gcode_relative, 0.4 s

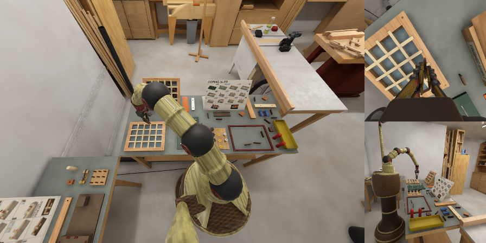R 635 364 958, 0 -1 -100, 75 -66 1, 7. Base. Camera 46 184 1887, 48 -11 -87, -22 -98 1

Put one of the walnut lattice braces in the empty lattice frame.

G91 G1 X-49.0 Y72.6 Z-8.3 A0.0 B0.2 C-7.1 S0.0
